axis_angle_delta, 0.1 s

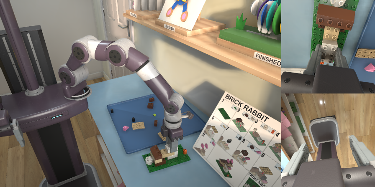R 336 -97 260, 0 0 -100, 0 -100 0, 94. L 427 485 67, 0 0 -100, -99 12 0, 30. Base. Camera 974 114 742, -78 34 -52, 43 90 -5

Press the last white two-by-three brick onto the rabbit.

right position: 0.0 0.0 0.0; rotation: 0.67 -0.74 0.00 0.1
left position: 0.0 0.0 -0.9; rotation: 0.88 -0.47 0.02 0.1; gripper: 0.0
base: 0.0 0.0 0.0
